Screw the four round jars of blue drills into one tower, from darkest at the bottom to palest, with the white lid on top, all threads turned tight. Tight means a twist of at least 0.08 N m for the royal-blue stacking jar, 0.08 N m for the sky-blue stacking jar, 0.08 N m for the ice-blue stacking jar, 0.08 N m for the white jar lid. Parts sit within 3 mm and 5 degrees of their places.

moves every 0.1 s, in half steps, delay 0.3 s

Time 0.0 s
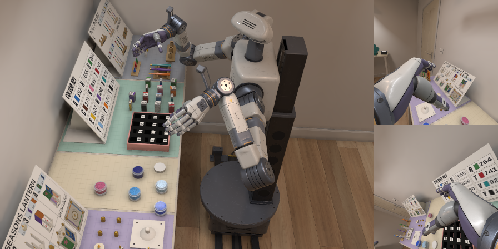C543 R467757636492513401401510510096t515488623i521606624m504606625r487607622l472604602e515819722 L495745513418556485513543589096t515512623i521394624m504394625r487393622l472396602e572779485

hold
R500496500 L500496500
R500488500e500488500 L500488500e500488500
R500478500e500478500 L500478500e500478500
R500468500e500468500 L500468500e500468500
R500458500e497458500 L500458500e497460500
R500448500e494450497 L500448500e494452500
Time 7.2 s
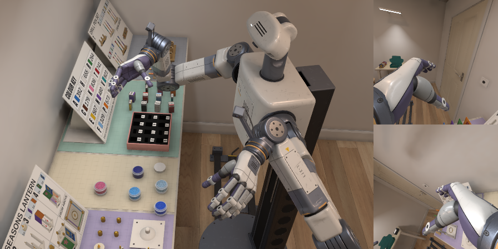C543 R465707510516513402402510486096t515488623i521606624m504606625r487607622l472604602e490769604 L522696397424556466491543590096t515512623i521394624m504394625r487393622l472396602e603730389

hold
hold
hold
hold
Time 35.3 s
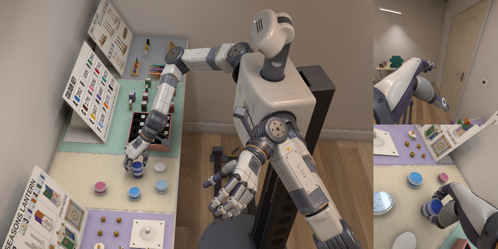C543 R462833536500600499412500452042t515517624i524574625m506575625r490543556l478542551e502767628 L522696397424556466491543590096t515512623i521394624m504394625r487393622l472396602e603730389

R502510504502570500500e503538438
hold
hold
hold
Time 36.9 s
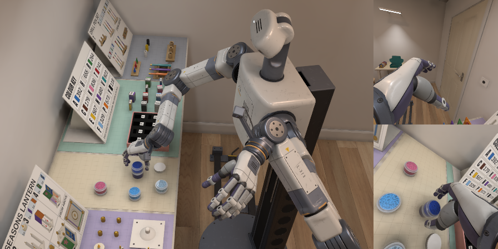C543 R462827535500600500404500528070t515504624i523589625m506589625r490540561l478540555e500779611 L522696397424556466491543590096t515512623i521394624m504394625r487393622l472396602e603730389

R498540420498438500500r500500502e491496474
R498550460498450500500r500500502
R499536486498470500500
R502514498498490500500
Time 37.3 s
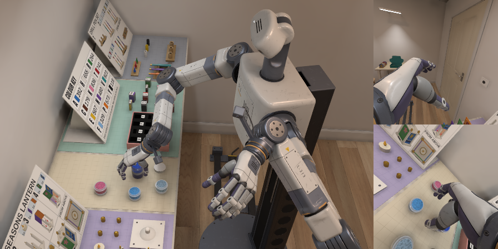C543 R461823514500600501402500478069t515505624i524589626m506588626r490540564l478539559e493774603 L522696397424556466491543590096t515512623i521394624m504394625r487393622l472396602e603730389

hold
R500502500
hold
hold
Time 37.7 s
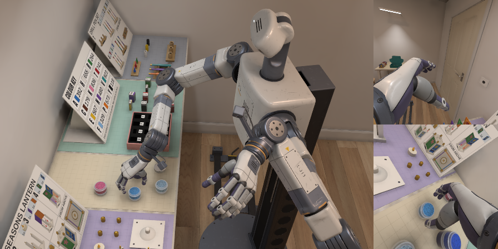C543 R461829509500600500411500455069t515505624i524589626m506588626r490540566l478539559e493774603 L522695398424556466491543590096t515512623i521394624m504394625r487393622l472396602e603730389

R500502502
hold
hold
hold
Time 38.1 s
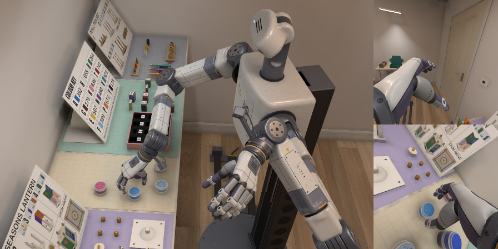C543 R461830509500600500410500456069t515505624i524589626m506588626r490540566l478539559e493774603 L522696397424556466491543590096t515512623i521394624m504394625r487393622l472396602e603730389

R500520498500498500500
R502540498
R502548498
R500540500
R502526500
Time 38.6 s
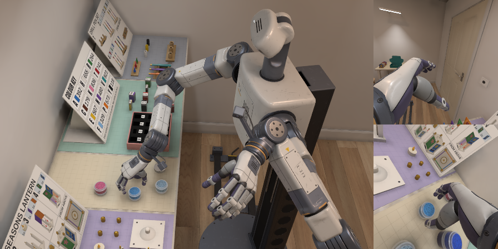C543 R461831509500600500411500455069t515505624i524589626m506588626r490540566l478539559e494774603 L522696397424556466491543590096t515512623i521394624m504394625r487393622l472396602e603730389

hold
R500500500
hold
hold
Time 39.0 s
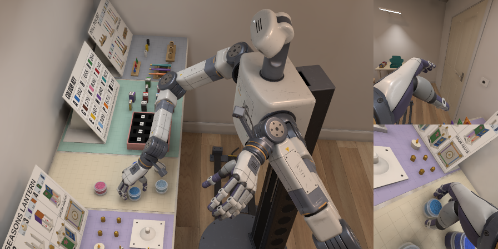C543 R461839509500600500411500455069t515505624i524589626m506588626r490540566l478539559e496778602 L522696397424556466491543590096t515512623i521394624m504394625r487393622l472396602e603730389

hold
hold
R500498500
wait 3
R500502500t500512500i500489500m500488500
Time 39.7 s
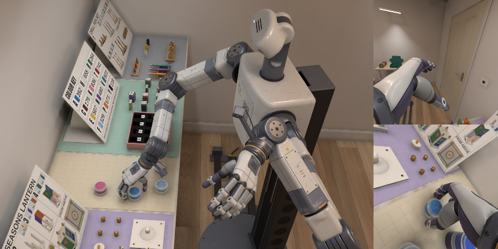C543 R461839509500600500411500455069t515505624i524589626m506588626r490540566l478539559e496778602 L522696397424556466491543590096t515512623i521394624m504394625r487393622l472396602e603730389

hold
Rt500511500i500489500m500488500
Rt500510500i500488500m500488500
Rt500498500i500495500m500499500
R500498500502494500500t500511498i499496499m500495498r500500499l501500499
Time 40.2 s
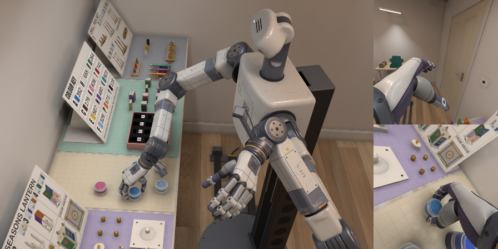C543 R461840509500600500411500455049t515515625i524579626m506578626r490540566l478539559e496778602 L522696397424556466491543590096t515512623i521394624m504394625r487393622l472396602e603730389

R500476500502468500500t502527494i499492498m500490496r500500497l501500497e481468519
R500450500500440500500t503536490i498487496m500485494e468438538
R498430506498424498500t503533491i498485497r500500497l501500497e463414546
R501422512500416498500t503535490i498482496m499481494r500500497l501500498
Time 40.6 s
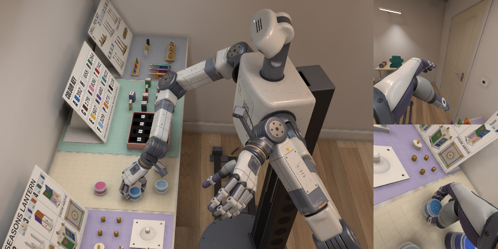C543 R461839509500600501413500451044t515515624i524575626m506575626r490540565l479539559e496778602 L522696397424556466491543590096t515512623i521394624m504394625r487393622l472396602e603730389

R503428524500416500500l500500498e466392540
R506446538500424500500r500500497l500500498
R503460550500432498500
R503470556498432498500r500501497l500501498
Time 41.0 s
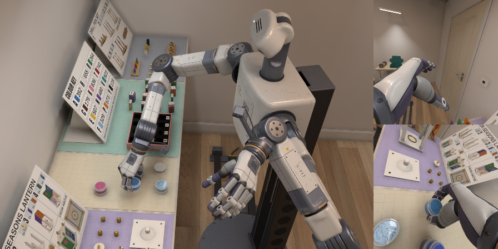C543 R461827510500600501445501416043t516517624i524575625m506575625r490540562l479539556e488762610 L522695398424556466491543590096t515512623i521394624m504394625r487393622l472396602e603730389

R505482562498430498500
R508492566498428498500e511496523
R510496566500422498500t502536489r500501499l500501499e504500508
R507498560500408498500e495506486
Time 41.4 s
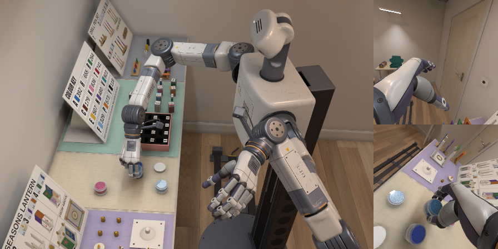C543 R462817521499600501501501400042t516517624i524574625m505574625r490540558l479540553e487747618 L522696397424556466491543590096t515512623i521394624m504394625r487393622l472396602e603730389

R507500550502396498500e482508459
R503500526500390498500t502535489r499501499l500501499e468504428
R500500506500390500500e465500412
R500500498502390500500
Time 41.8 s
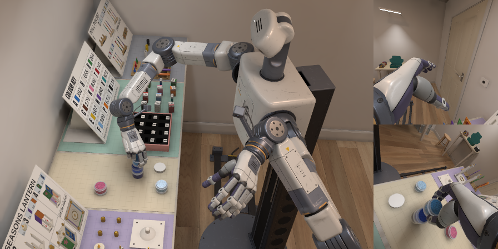C543 R464817534500600500558500419042t515517624i524574625m505574625r490541557l478541552e488748620 L522696398424556466491543590096t515512623i521394624m504394625r487393622l472396602e603730389

R500500500504390500500r500502499
R502498500502388500500e477486411
R500498500502392500500
R500498500502392500500
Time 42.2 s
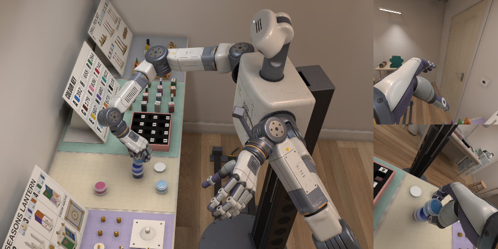C543 R464817536500600499597500474042t515517624i524574625m505574625r490542556l478542551e482748604 L522696397424556466491543590096t515512623i521394624m504394625r487393622l472396602e603730389

R500500500502396500500e489472445
R500500500502410502500e490456461
R500498500502432502500
R500500500502464500500
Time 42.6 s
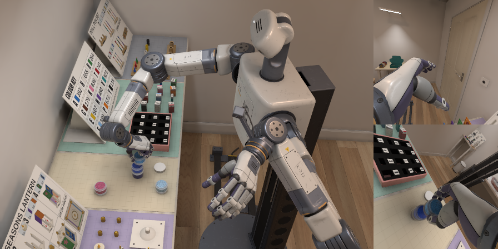C543 R465817536501600499580500560042t515517624i524574625m505574625r490543555l478542551e478746589 L522696397424556466491543590096t515512623i521394624m504394625r487393622l472396602e603730389

Rt502533490i498483496m501483494
Rt501525494i499487497m501487496
R500500500500500500500
R498504500
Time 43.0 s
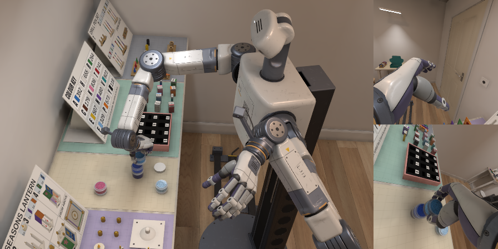C543 R465817536500600500550500587042t515517624i524574625m505574625r490543555l478542551e477740583 L522696397424556466491543590096t515512623i521394624m504394625r487393622l472396602e603730389

R490518503i498488498
R484530503498502500500
R488532503
R494526502e502510494
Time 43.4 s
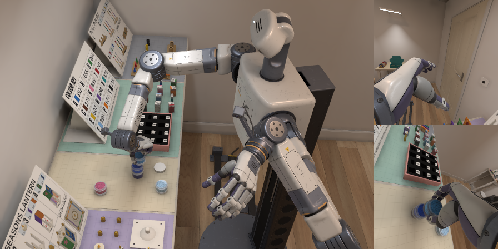C543 R464817536500600500550500587043t515517624i524574625m506574625r490543555l478542551e477740583 L522696397424556466491543590096t515512623i521394624m504394625r487393622l472396602e603730389

R498520500e502506494
R500512498e502506496
R502510498e502506498
R502510500500516500500t502529493i498486497m500485496e500508496
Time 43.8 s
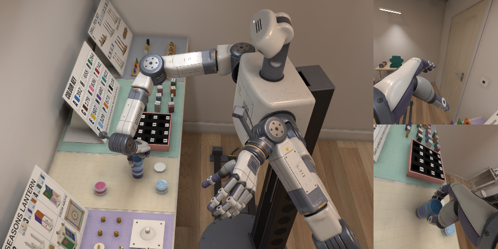C543 R462823537500600500551500586043t515517624i524574626m506574625r490543555l478542551e477743582 L522696398424556466491543590096t515512623i521394624m504394625r487393622l472396602e603730389

R502512500500554500500t503532491i498484496m499483495e502516506
R502512500500590500500t503536489i498483495m499482494e505526522
R502512500500606498500i498483496e508528538
R500512500498606498500e509526552
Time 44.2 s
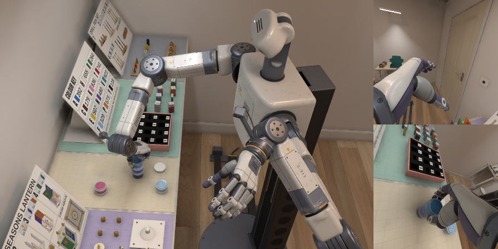C543 R462825537500600500558500582043t515517624i524574625m507574625r490543555l478542551e477744581 L522696397424556466491543590096t515512623i521394624m504394625r487393622l472396602e603730389

R500512500498608500500e512522567
R502512500500608500500e514518575
R500512500500608498500e521514585
R500512500500608498500e525512591
